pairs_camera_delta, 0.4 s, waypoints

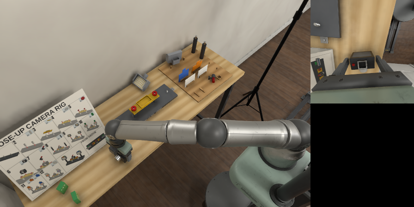R -155 227 1092, -1 57 82, 80 50 -34, 82. Base. Camera 1060, 1 -58 -82

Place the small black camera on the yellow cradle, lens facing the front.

position x=+0 y=-1 z=+0 grip=-28 | base forward=+0 left=+0 turn_left=+0.0
